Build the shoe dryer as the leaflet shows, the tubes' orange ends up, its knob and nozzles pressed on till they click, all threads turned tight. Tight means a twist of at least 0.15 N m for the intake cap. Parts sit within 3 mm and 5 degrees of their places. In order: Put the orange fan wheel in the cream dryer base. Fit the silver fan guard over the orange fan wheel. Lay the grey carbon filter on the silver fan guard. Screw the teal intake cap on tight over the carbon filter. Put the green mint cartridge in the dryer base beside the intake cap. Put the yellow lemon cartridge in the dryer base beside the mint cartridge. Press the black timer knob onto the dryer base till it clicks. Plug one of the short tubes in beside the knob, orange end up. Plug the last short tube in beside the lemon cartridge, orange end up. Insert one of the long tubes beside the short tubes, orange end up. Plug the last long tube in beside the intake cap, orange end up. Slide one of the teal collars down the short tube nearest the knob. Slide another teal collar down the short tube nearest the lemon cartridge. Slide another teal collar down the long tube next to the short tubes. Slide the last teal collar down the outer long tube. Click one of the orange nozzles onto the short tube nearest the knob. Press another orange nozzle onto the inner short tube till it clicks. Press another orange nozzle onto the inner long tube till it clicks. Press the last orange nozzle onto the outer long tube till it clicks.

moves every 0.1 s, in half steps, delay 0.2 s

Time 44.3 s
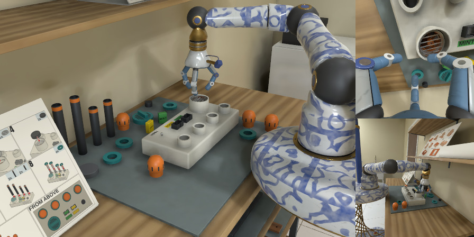C527 R515624558500600501404500471058t500463639i532519638m468519638e595561538

R519496470e524500499
R520498467
R521500466
R520500464497500500500
R519500465
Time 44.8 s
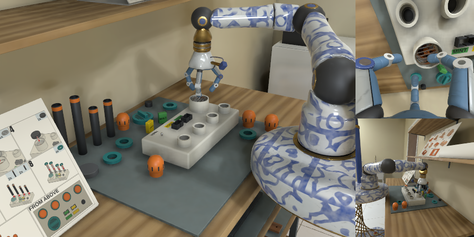C527 R519624551500600501404500471058t500463639i532519638m468519638e600560538

R520500467
R521498466e525500496
R521498466
R516500472
R513500477
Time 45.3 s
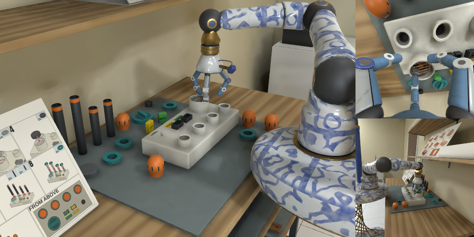C527 R525624542500600500404500471058t500463639i532519638m468519638e607559536

hold
R502500496
hold
hold
hold
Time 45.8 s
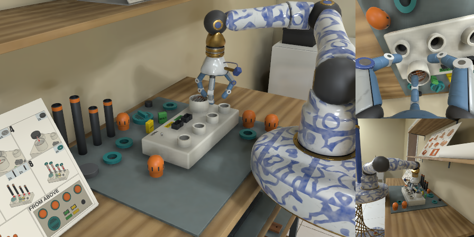C527 R528624537500600500404500471058t500463639i532519638m468519638e610558536

R501504502
R498508501
R498510501
R500510500
R500510500
R500512500
